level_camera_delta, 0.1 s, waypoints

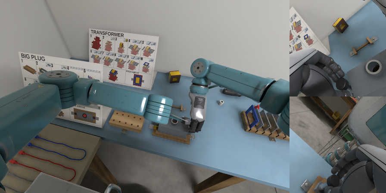R 195 475 276, 0 100 0, -24 0 -97, 28, tips 15 26 124, 24 68 125, 6 68 125. L 56 475 314, 0 100 1, -6 1 -100, 28, tips 15 -25 124, 24 -69 126, 6 -68 125. Base. Head 15 48. Camera 577, 0 74 67, 100 0 0

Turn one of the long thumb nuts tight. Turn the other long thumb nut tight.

R501501500500501500498t500502500i500498500m500497500 L500500500500502500496t500497500i500505499m500503500 B500499500
